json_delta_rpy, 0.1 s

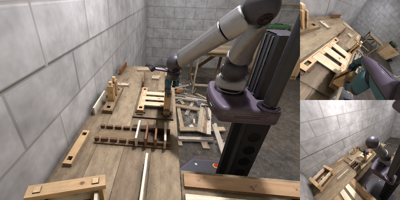R 356 -39 139, -1 0 -100, 0 -100 0, 31, tips 15 23 124, 23 69 125, 6 69 125, -10 42 56, -22 42 51. Base. Camera 393 834 606, 6 -86 -51, -100 -9 3

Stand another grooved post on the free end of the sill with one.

{"arm": {"position": {"x": -0.1, "y": 0.4, "z": -2.5}, "grip": 0.17}}
